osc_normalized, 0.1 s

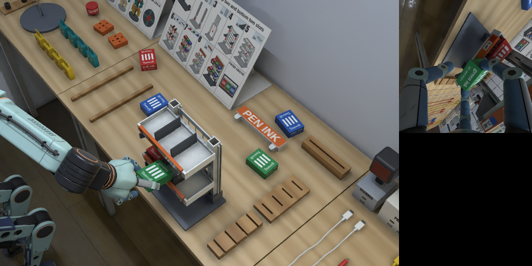R 333 -593 1030, 56 5 -83, 83 6 56, 55, tips 0 -32 147, 33 17 147, -32 18 147. Base. Camera 44 -1197 2062, 39 48 -79, 77 -64 -1

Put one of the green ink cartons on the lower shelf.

[0.036, 0.006, -0.011, 0.002, 0.003, -0.038, 0.44, 0.000, 0.000, 0.000, 0.000, 0.000, 0.000, 0.000, 0.000, 0.000, 0.000, 0.000, 0.000]
